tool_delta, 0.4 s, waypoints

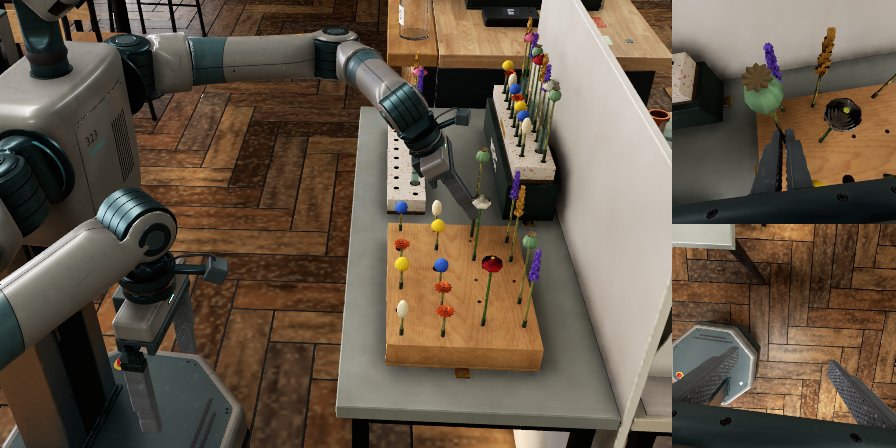R -231 740 671, 0 100 0, -17 0 -99, 128. L 255 806 1163, 55 84 -4, -7 0 -100, 6. Base. Camera 926, -1 58 81, 100 1 0

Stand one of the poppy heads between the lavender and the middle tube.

R500499499500500500500 L523412436500500500501 B500499500
